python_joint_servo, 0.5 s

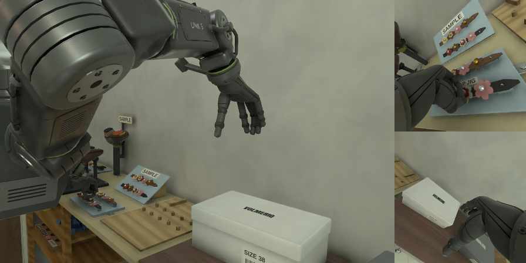R joints 36 121 -11 124 111 -64 26, 371 -373 419, 0 0 -100, 100 0 0, 81, tips 13 -10 103, 18 89 104, 3 90 105, -11 90 102, -24 88 86. L joints 84 89 -121 118 24 -46 88, 407 427 40, 1 0 -100, -92 -40 -1, 0, tips 15 -34 89, 16 -43 90, 5 -36 61, -9 -34 55, -18 -33 49. Torso joints 757. Base. Camera -104 -767 494, 68 72 -13, 73 -68 2
right.servo_j([0.634, 2.110, -0.196, 2.158, 1.945, -1.123, 0.450])
right.gripper.move(0.081)
right.move_thumb(0.013, -0.010, 0.103)
right.move_index(0.018, 0.089, 0.104)
right.move_middle(0.003, 0.090, 0.105)
right.move_ring(-0.011, 0.090, 0.102)
right.move_little(-0.024, 0.088, 0.086)
left.servo_j([1.463, 1.551, -2.114, 2.059, 0.427, -0.801, 1.529])
left.gripper.move(0.000)
left.move_thumb(0.015, -0.034, 0.089)
left.move_index(0.016, -0.043, 0.090)
left.move_middle(0.005, -0.036, 0.061)
left.move_ring(-0.009, -0.034, 0.055)
left.move_little(-0.018, -0.033, 0.049)
torso.move(0.757)
base.move(0.000, 0.000, 0.000)

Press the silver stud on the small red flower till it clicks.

right.servo_j([0.612, 2.112, -0.172, 2.155, 1.946, -1.124, 0.459])
left.servo_j([1.429, 1.518, -2.136, 2.014, 0.379, -0.767, 1.589])
left.move_thumb(0.015, -0.032, 0.090)
left.move_index(0.015, -0.044, 0.091)
left.move_middle(0.005, -0.037, 0.062)
left.move_little(-0.018, -0.033, 0.051)
torso.move(0.756)
